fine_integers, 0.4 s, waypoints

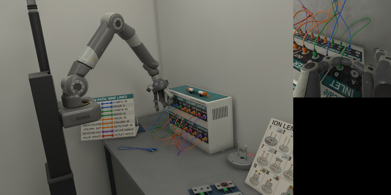R 621 75 206, 20 -31 -93, -12 93 -34, 0, tips 0 -13 159, 30 99 174, 0 7 161, -30 99 174. Base. Camera -117 -1414 689, 36 90 -25, 91 -39 -11
62108,7537,20550,-2258,29174,-4932,0,0,-1322,15889,3034,9886,17425,0,705,16076,-3034,9894,17431,0,0,0

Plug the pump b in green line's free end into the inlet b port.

63384,7689,20858,-2378,29036,-4912,0,0,877,14293,3034,9676,17541,0,-2497,13477,-3034,9691,17544,-6,0,0
